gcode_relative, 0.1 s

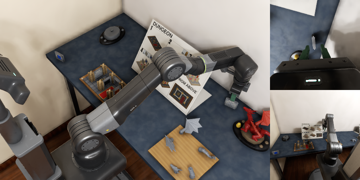R 748 -248 95, 10 3 -99, 95 29 10, 40. Base. Camera -191 -606 1271, 40 47 -79, 75 -66 -1

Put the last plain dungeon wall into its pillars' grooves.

G91 G1 X0.1 Y0.2 Z-13.8
